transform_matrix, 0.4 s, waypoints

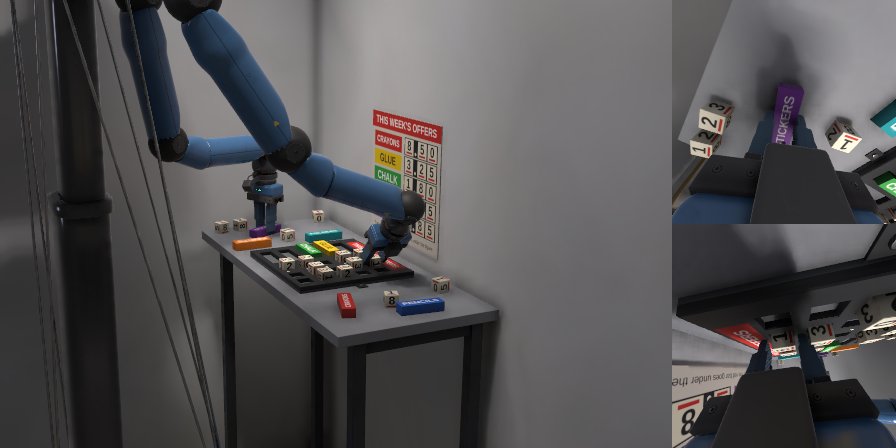R 553 -81 38, 0 71 -70, -100 0 0, 39. L 437 349 25, 0 0 -100, 45 -90 0, 29. Base. Camera -440 -1949 663, 42 87 -25, 90 -43 1
right matrix: -0.004 -1.000 -0.002 0.553 -0.704 0.002 0.710 -0.081 -0.710 0.004 -0.704 0.038; gripper: 0.039
left matrix: 0.895 0.446 -0.003 0.437 0.446 -0.895 0.003 0.349 -0.001 -0.004 -1.000 0.025; gripper: 0.029
base: 0.000 0.000 0.000

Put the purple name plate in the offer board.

right matrix: -0.033 -0.999 0.014 0.556 -0.718 0.033 0.695 -0.091 -0.695 0.013 -0.719 0.075
left matrix: 0.919 0.394 0.000 0.433 0.394 -0.919 0.004 0.335 0.001 -0.004 -1.000 0.074; gripper: 0.024
